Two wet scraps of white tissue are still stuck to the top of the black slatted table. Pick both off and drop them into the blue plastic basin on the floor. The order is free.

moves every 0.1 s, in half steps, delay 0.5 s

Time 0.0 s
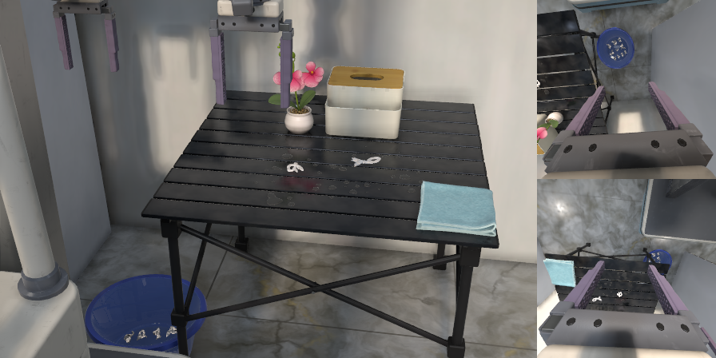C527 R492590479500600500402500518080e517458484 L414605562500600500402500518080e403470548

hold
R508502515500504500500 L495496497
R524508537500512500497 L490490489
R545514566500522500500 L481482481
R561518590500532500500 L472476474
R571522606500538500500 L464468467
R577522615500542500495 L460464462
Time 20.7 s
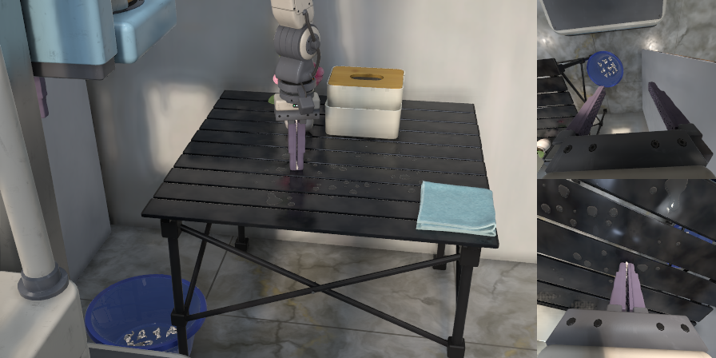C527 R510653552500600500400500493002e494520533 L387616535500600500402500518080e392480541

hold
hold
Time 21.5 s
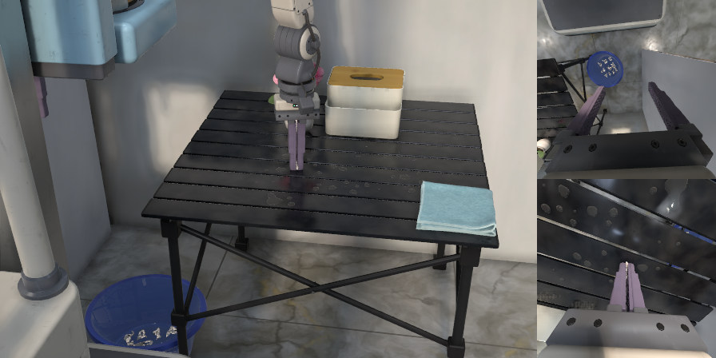C527 R510653552500600500400500493002e494520533 L387616535500600500402500518080e392480541

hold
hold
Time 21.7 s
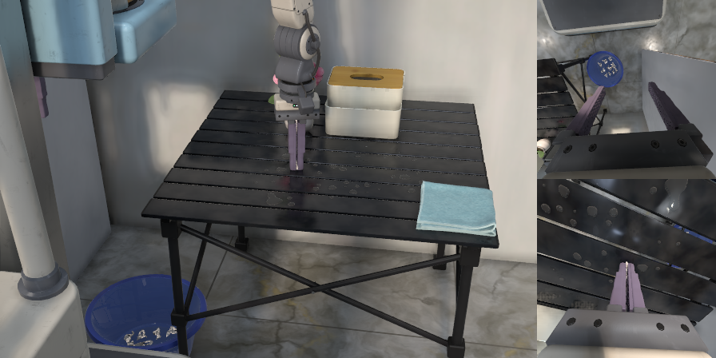C527 R510653552500600500400500493002e494520533 L387616535500600500402500518080e392480541

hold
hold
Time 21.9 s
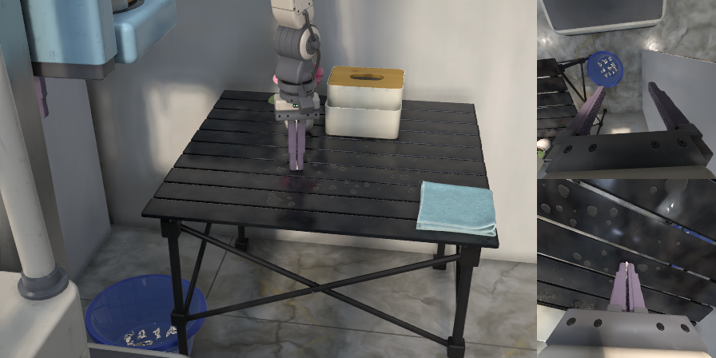C527 R510653552500600500400500493002e494520533 L387616535500600500402500518080e392480541

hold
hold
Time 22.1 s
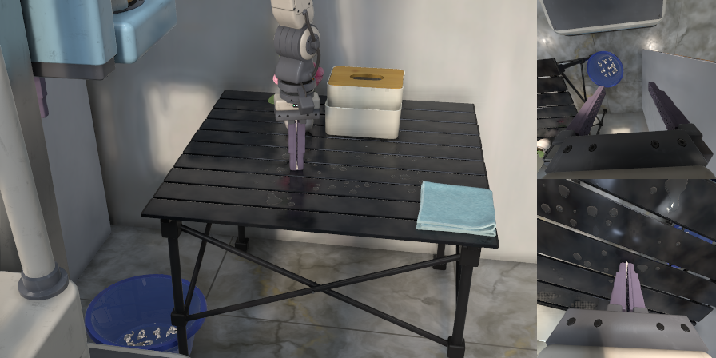C527 R510653552500600500400500493002e494520533 L387616535500600500402500518080e392480541

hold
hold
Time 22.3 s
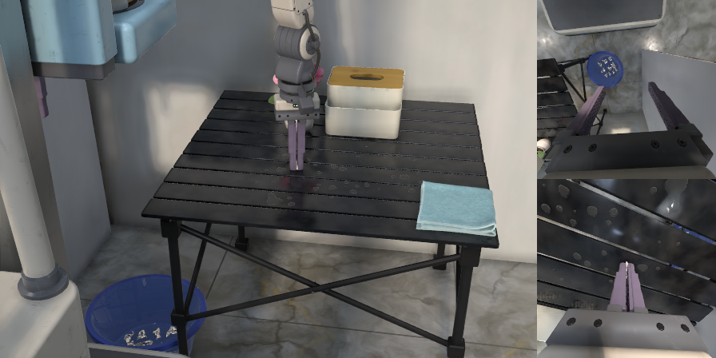C527 R510653552500600500400500493002e494520533 L387616535500600500402500518080e392480541

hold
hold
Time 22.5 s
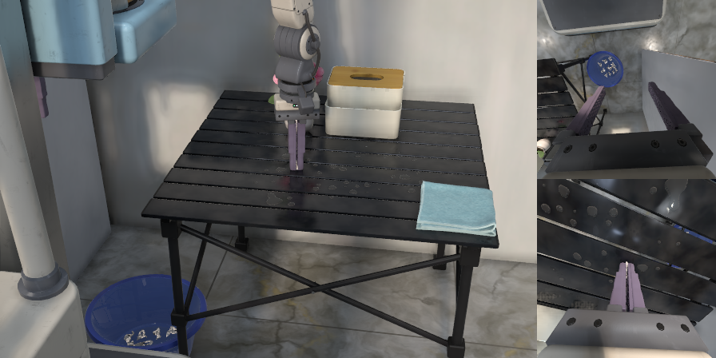C527 R510653552500600500400500493002e494520533 L387616535500600500402500518080e392480541

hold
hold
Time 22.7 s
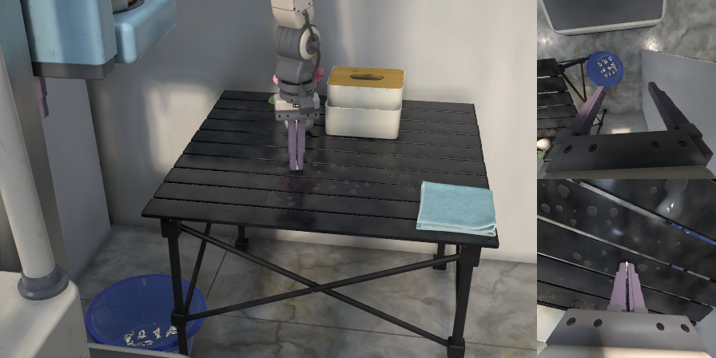C527 R510653552500600500400500493002e494520533 L387616535500600500402500518080e392480541

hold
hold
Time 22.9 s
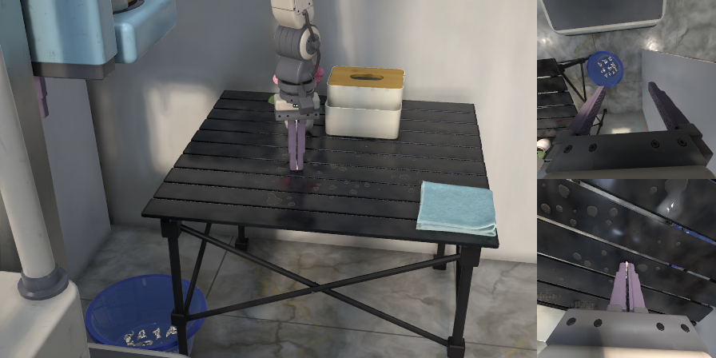C527 R510653552500600500400500493002e494520533 L387616535500600500402500518080e392480541

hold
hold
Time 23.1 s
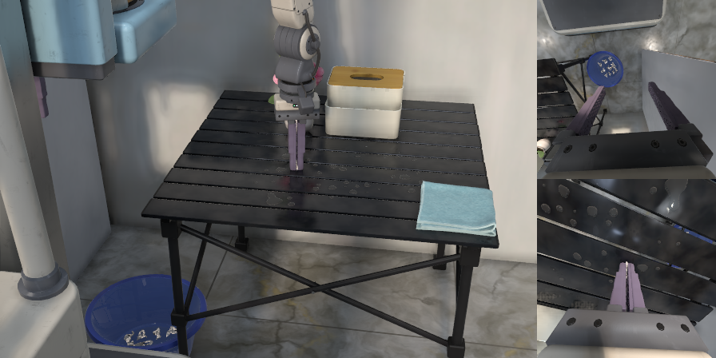C527 R510653552500600500400500493002e494520533 L387616535500600500402500518080e392480541

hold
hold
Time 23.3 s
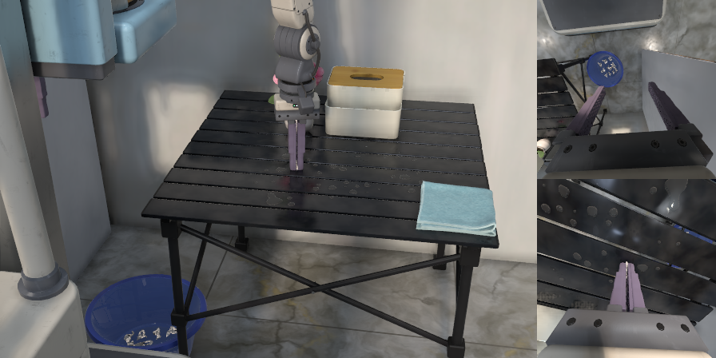C527 R510653552500600500400500493002e494520533 L387616535500600500402500518080e392480541

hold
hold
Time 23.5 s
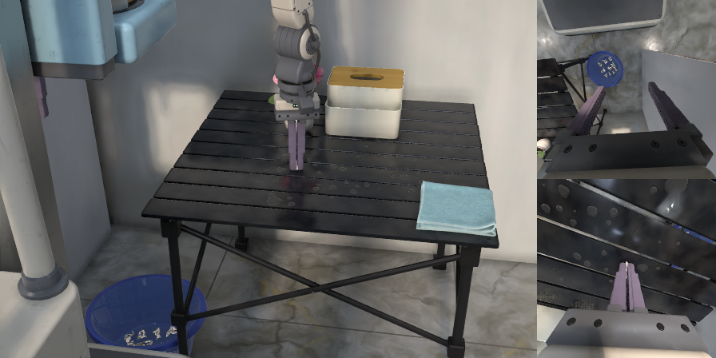C527 R510653552500600500400500493002e494520533 L387616535500600500402500518080e392480541

R500502500
R500486500
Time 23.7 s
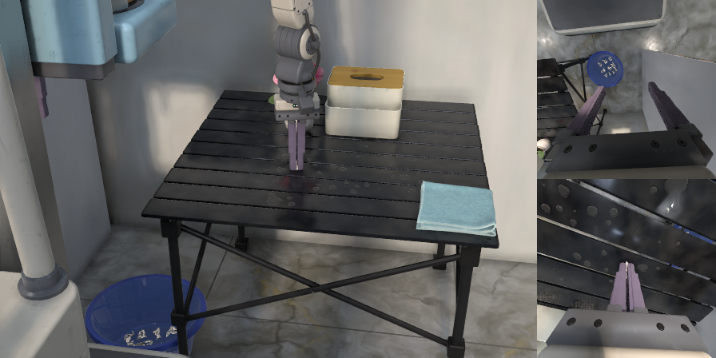C527 R510653552500600500400500493002e494520533 L387616535500600500402500518080e392480541

R498464498
R488434500
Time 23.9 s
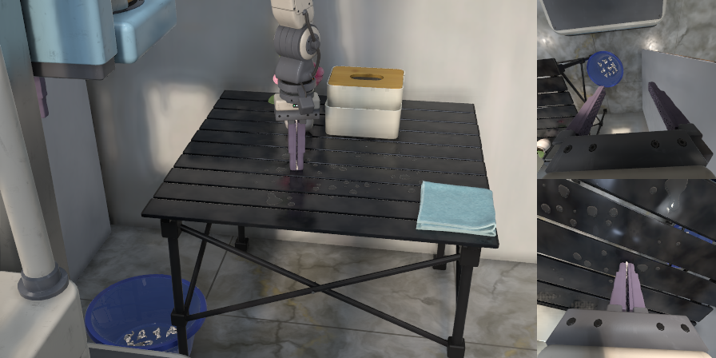C527 R510653552500600500400500493002e494520533 L387616535500600500402500518080e392480541

R475418498
R463426498
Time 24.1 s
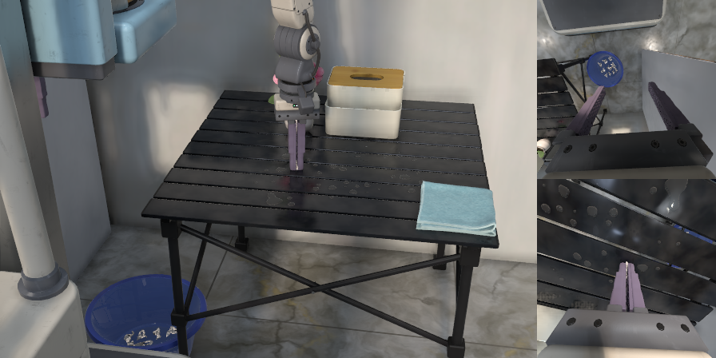C527 R510653552500600500400500493002e494520533 L387616535500600500402500518080e392480541

R459446496
R469470499
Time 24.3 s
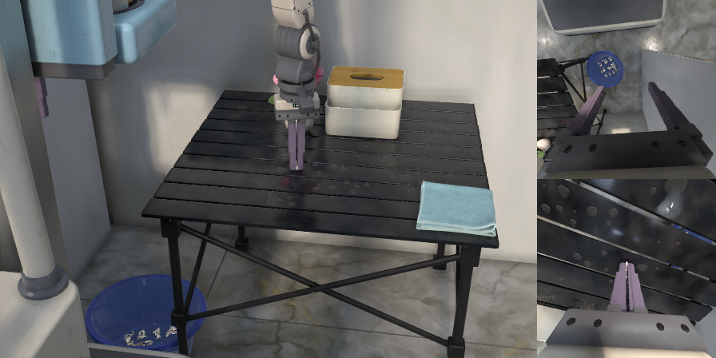C527 R510651551500600500400500493001e494518533 L387616535500600500402500518080e392480541

hold
hold
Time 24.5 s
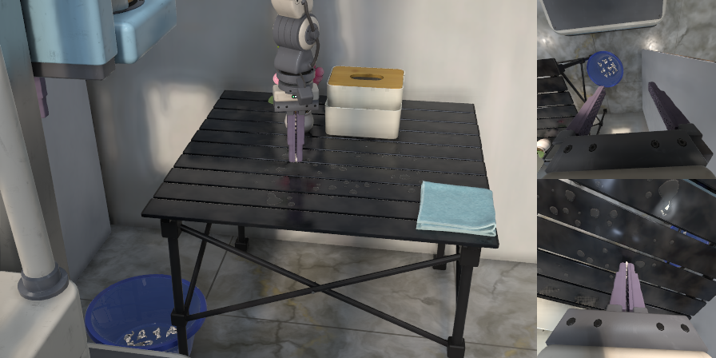C527 R508645551500600500400500493001e493512533 L387616535500600500402500518080e392480541

hold
hold
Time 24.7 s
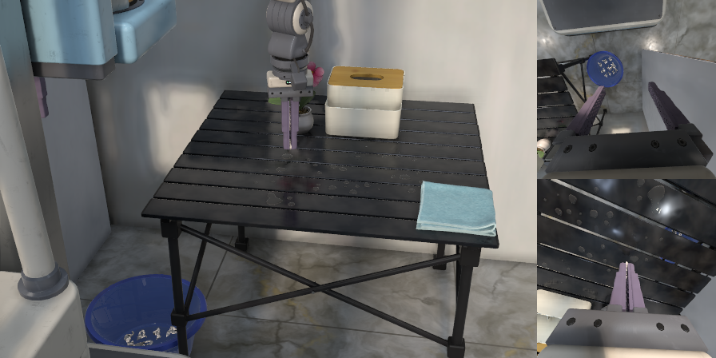C527 R505640551500600500400500493001e491506533 L387616535500600500402500518080e392480541

hold
hold
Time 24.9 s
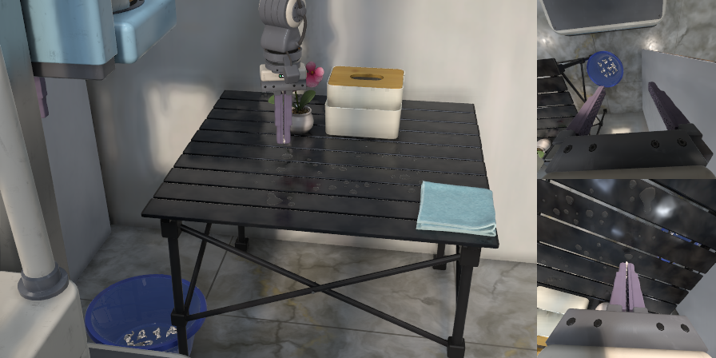C527 R503638551500600500400500493001e490504533 L387616535500600500402500518080e392480541

hold
hold
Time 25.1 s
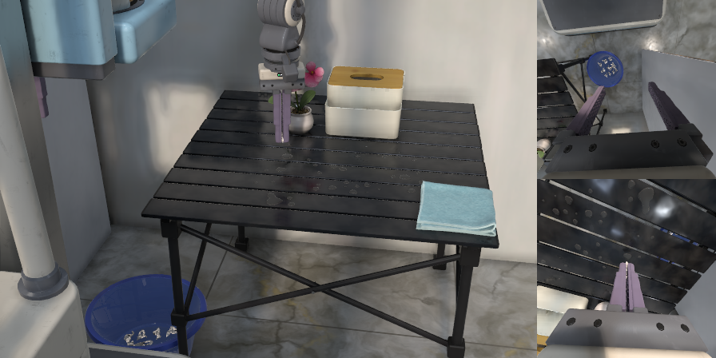C527 R503638551500600500400500493001e490504533 L387616535500600500402500518080e392480541

hold
hold
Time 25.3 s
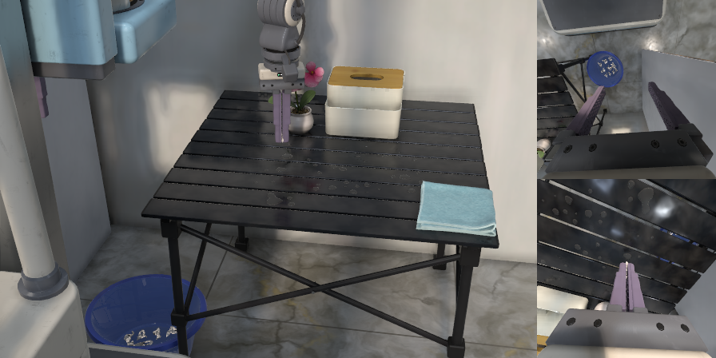C527 R503638551500600500400500493001e490504533 L387616535500600500402500518080e392480541

R471500498
R441500497
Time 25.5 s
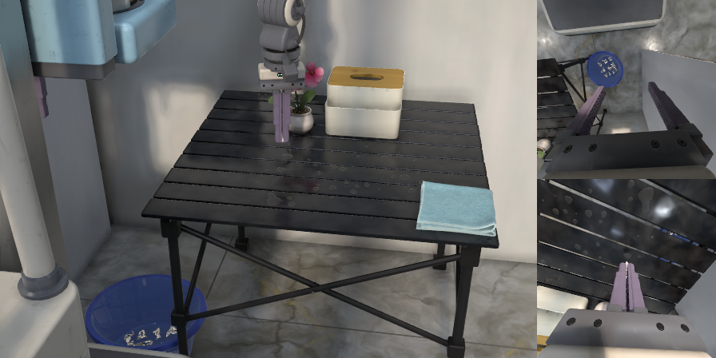C527 R503638551500600500400500493001e490504533 L387616535500600500402500518080e392480541

R402500497
R376500497
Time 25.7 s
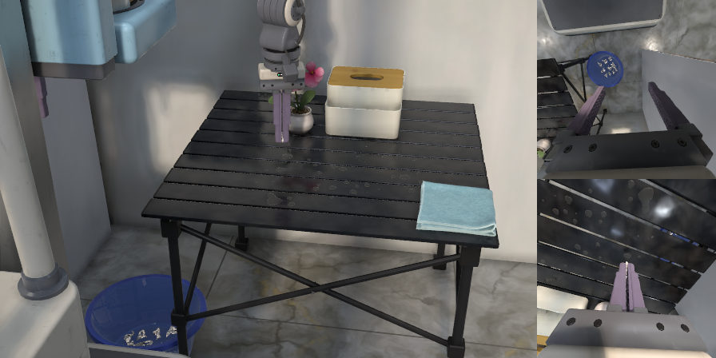C527 R503638551500600500400500493001e490504533 L387616535500600500402500518080e392480541

R360500496
R355500494
